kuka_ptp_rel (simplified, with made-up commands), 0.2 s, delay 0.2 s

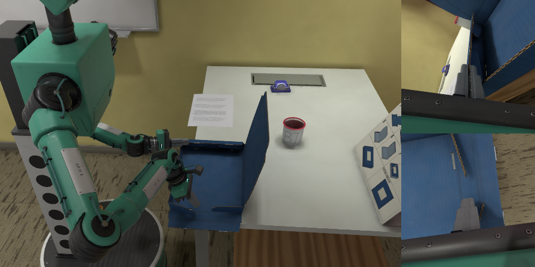R joints 53 53 -87 127 30 -77 80, 478 -209 59, 44 0 -90, 0 -100 0, 0. L joints -31 0 -31 117 -97 -47 11, 402 135 59, 94 33 -11, -1 -29 -96, 2. Torso joints 627. Base. Camera 590 -1125 1030, -8 80 -59, 100 8 -2

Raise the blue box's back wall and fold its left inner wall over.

R: PTP_REL {A1 2.23, A2 -7.80, A3 1.00, A4 -3.95, A5 5.40, A6 -4.82, A7 1.49}
R: GRIP(47.2)
L: PTP_REL {A1 0.08, A2 -0.66, A3 -0.76, A4 -0.31, A5 -0.74, A6 -0.43, A7 -0.19}
L: GRIP(0.0)
SET_torso({t1 -0.9})
